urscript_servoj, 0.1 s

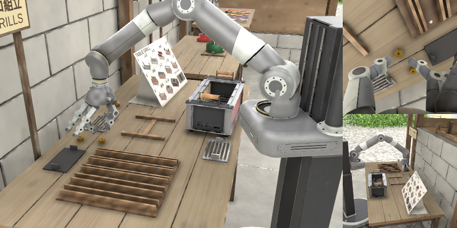R joints 32 50 12 79 -24 59 -70, 670 -254 74, 5 4 -100, 82 57 6, 39, tips 0 -32 176, 30 124 157, 0 30 178, -30 124 158. Torso joints 751. Base. Camera 540 1072 724, -11 -90 -41, -99 11 1
servoj([0.5550, 0.8645, 0.2144, 1.3808, -0.4129, 1.0289, -1.2178])
rq_move(189)
set_thumb([0.000, -0.032, 0.176])
set_index([0.030, 0.124, 0.157])
set_middle([0.000, 0.030, 0.178])
set_ring([-0.030, 0.124, 0.158])
set_torso([0.751])
set_base([0.000, 0.000, 0.0000])

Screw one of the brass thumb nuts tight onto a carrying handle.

servoj([0.5522, 0.8798, 0.2105, 1.3788, -0.4088, 1.0129, -1.2044])
rq_move(188)
set_thumb([0.000, -0.033, 0.176])
set_middle([0.000, 0.031, 0.178])
set_ring([-0.030, 0.125, 0.157])
set_base([0.000, 0.000, -0.0003])
